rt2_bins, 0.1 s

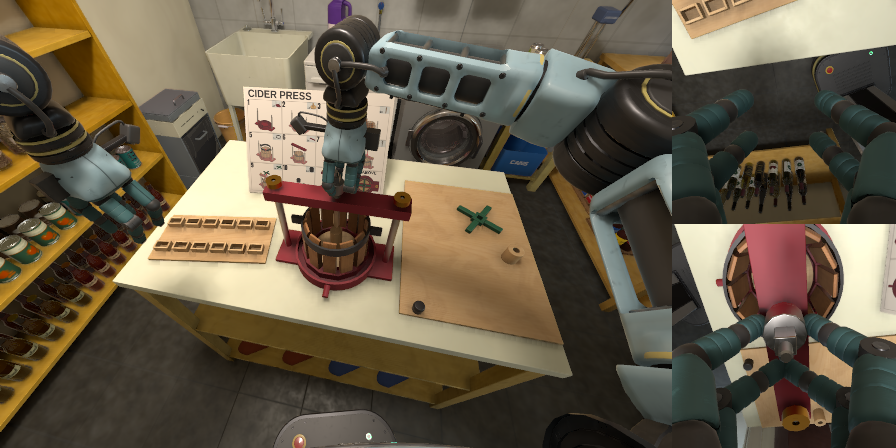R 503 -47 1090, 2 0 -100, 94 -35 2, 23, tips 19 -19 130, 19 20 131, -19 5 125, -19 -5 125. L 422 300 1105, -1 0 -100, -40 -91 0, 43, tips 19 30 131, 19 -30 131, -19 -29 131, -19 29 131. Base. Head -4 50. Camera 132 -4 1421, 64 -5 -77, -7 -100 0

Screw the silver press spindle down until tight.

0 126 131 128 128 128 84 237 128 128 128 128 128 128 128 128 128 128 128 128 128 128 128 128 128 128 156 128 128 128 128 128 128 128 128 128 128 128 128 128 128 128 128 128
